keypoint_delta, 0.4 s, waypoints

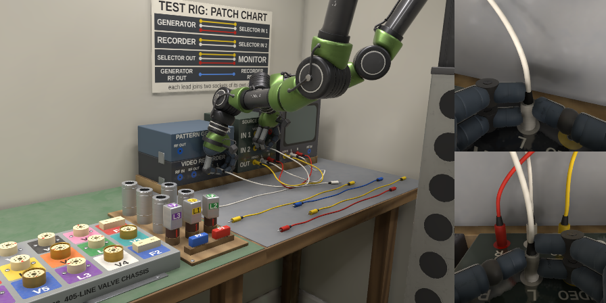R 145 314 1464, -5 100 8, -69 2 -73, 4, tips 0 -10 128, 12 10 130, -12 11 130. L -6 364 1327, 18 93 31, -75 33 -57, 4, tips 0 10 127, 12 -11 130, -12 -12 130. Base. Camera 413, 1 21 98, 100 -3 0

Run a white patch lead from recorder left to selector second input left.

R500500499511499510491500489t500491502i500508501m500506501 L502500499487505494509495510t500509502i500493500m500494500 B499500500
